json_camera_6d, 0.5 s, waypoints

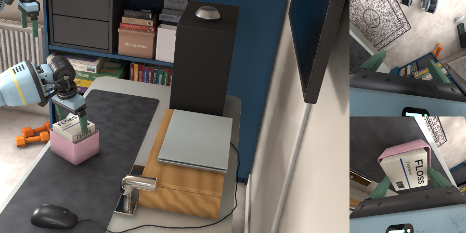R -337 23 1513, 3 78 63, -79 -37 49, 98. L -602 -362 1888, -9 86 50, -58 -45 68, 110. Camera 1688, 9 -86 -50
{"right": {"position": [-0.337, 0.023, 1.513], "rotation": [-0.613, 0.508, -0.605, -0.790, -0.366, 0.492], "gripper": 0.098}, "left": {"position": [-0.602, -0.362, 1.888], "rotation": [-0.809, 0.233, -0.540, -0.581, -0.453, 0.676], "gripper": 0.110}}

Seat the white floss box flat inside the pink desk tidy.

{"right": {"position": [-0.339, 0.033, 1.519], "rotation": [-0.612, 0.508, -0.606, -0.790, -0.366, 0.492], "gripper": 0.093}, "left": {"position": [-0.602, -0.362, 1.888], "rotation": [-0.809, 0.233, -0.540, -0.581, -0.453, 0.676], "gripper": 0.110}}
